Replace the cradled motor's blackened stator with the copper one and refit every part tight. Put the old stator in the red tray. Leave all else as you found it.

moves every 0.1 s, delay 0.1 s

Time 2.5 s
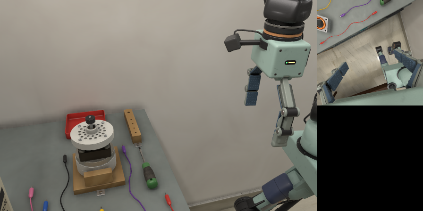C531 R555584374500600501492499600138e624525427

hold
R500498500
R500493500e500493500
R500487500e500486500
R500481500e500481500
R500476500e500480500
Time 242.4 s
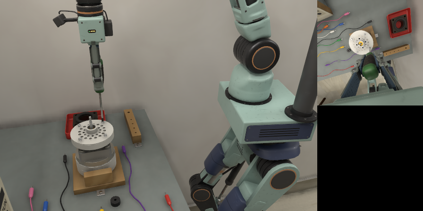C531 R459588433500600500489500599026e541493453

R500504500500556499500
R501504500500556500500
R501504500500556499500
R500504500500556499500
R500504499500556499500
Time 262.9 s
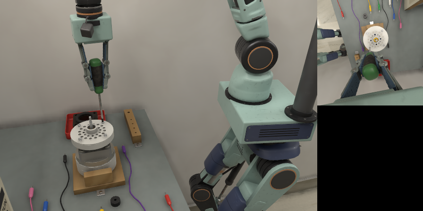C531 R459588432500600500404500473026e540493458

R500502500500557499500
R500502500500558499500
R500502500500558499500
R500502500500558499500
R501502500500558500500
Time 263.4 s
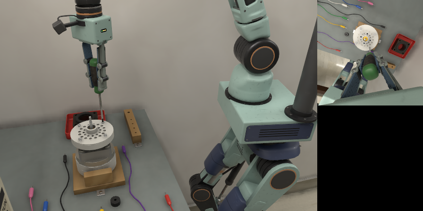C531 R459588432500600500428500569026e540493454

R501502500500558500500
R501502500500558499500
R500502500500557499500
R500502500500557499500
R500502500500558500500
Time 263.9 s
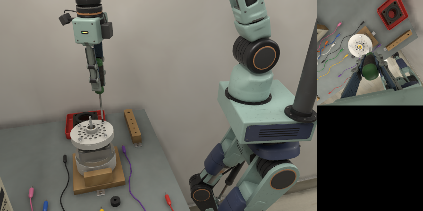C531 R459588433500600500523500597026e541493452

R500502499500559499500
R500502499500558499500
R500502499500557500500
R501502499500557500500
R500502499500557499500
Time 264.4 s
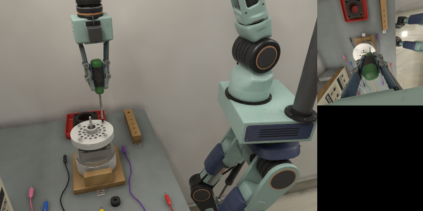C531 R459588432500600500596500528026e542493449

R499502499500554499500
R500502499500535500500
R500502499500513500500
R500502500
hold
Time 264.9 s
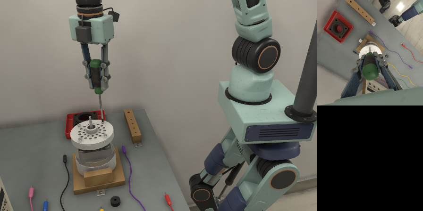C531 R459588432500600500595500467026e543493446

hold
R500499500500497500500
R500497500500491500500
R500497500500474500500
R500498500500458501500
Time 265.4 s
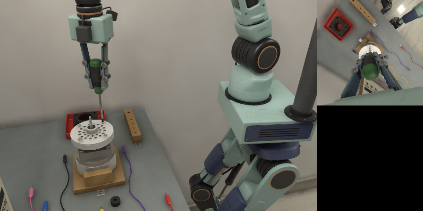C531 R459588432500600500598500478026e542493447

R500499500500452501500
R500499501500450501500
R500500501500449500500
R500500501500449500500
R500500501500450500500
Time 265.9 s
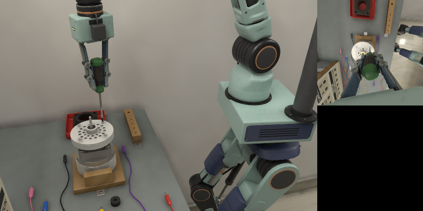C531 R459588432500600500576500564026e542493449

R500499500500450501500
R499500500500449501500
R499500500500450500500
R499500500500449500500
R500500500500448501500
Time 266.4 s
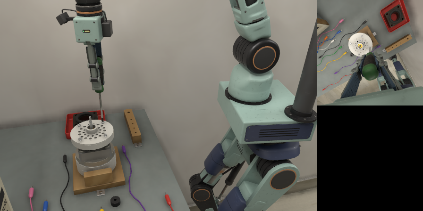C531 R459588433500600500503500600026e541493452

R500500500500449501500
R500499500500449500500
R499500500500449500500
R499501500500451501500
R500503500500462501500
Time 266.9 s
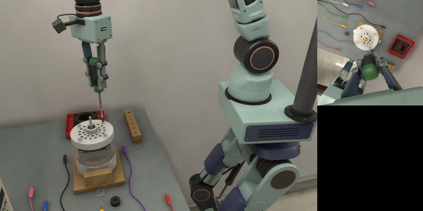C531 R459588432500600500415500552026e540493455

R501504499500479500500
R500503500500509500500
R500502500500536499500
R500502500500549499500
R500502500500551499500
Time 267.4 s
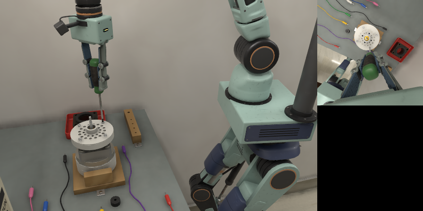C531 R459589432500600500414500551026e540493455

R501502500500552500500
R501502500500552500500
R500502500500551499500
R500502500500553499500
R500502500500552499500
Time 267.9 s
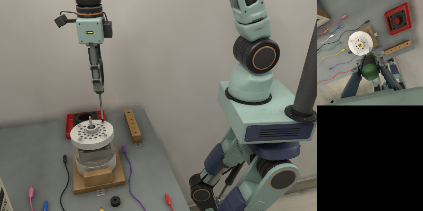C531 R459589433500600500489500599026e541493452

R501502500500552500500
R500502499500552500500
R500502499500552499500
R500502499500552499500
R500502499500552500500
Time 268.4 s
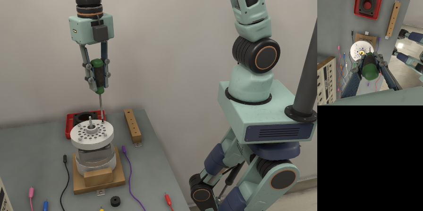C531 R459589432500600500580500560026e542493450

R500502499500552500500
R500502499500550499500
R500502500500532499500
R500502500500513500500
hold
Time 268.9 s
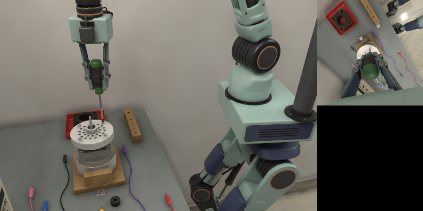C531 R459589432500600500600500491026e542493447

hold
R500497500500492500500
R500491499500480500500
R501486498500466500500
R501485496500454501500
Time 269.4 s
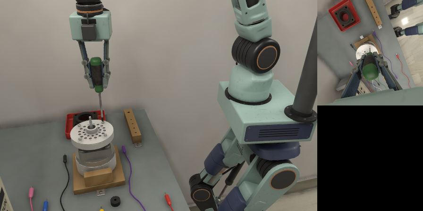C531 R459587432500600500600500504026e543493448

R502491494500448501500
R502496494500447500500
R501499494500447500500
R501499494500446500500
R502499494500447501500
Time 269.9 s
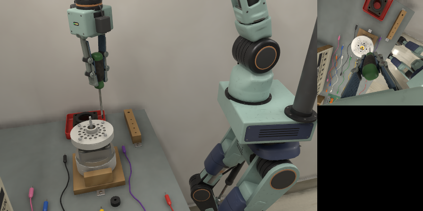C531 R460583429500600500547500588026e543492450

R501499494500447501500
R501499494500447500500
R501499493500446500500
R502499493500447500500
R502499494500447501500
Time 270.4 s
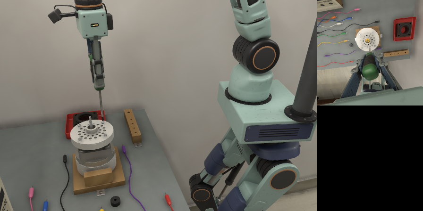C531 R461582425500600500452500588026e543492451

R501499494499446501500
R502499493499447500500
R502499493500447500500
R502499493500447501500
R502499493500447501500
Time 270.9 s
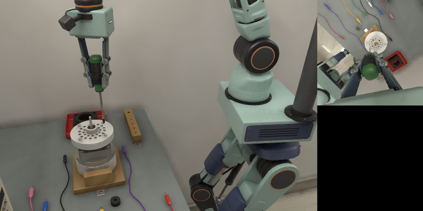C531 R462582422500600500400500507026e542492453

R502499493500447501500
R502499493500447500500
R502499494500447500500
R502499493500446501500e500500500
R502499493500446501500
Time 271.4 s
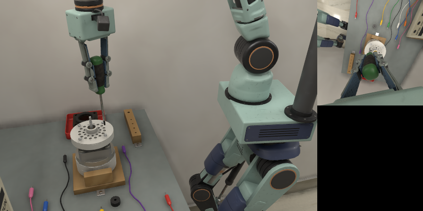C531 R463582418500600500439500421026e541493455

R503499493500446501500
R502499494500450500500
R501499496499469500500
hold
hold
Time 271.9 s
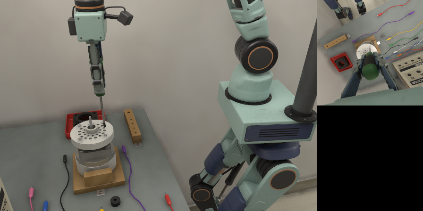C531 R464581415500600500512500401026e540493456

R500499501500500500500
R500500500
R500501500
R500508500500499500500
R499516499500498500500
R499516499
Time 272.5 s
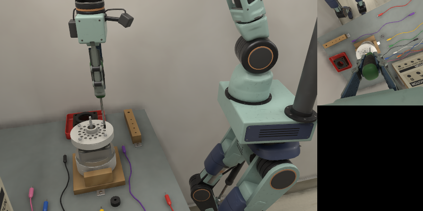C531 R464583415500600500514500401026e540493456

R499513500500503500500
R500506501500522500500
R500502501500542500500
R500501500501551500500
R499501500501553499500
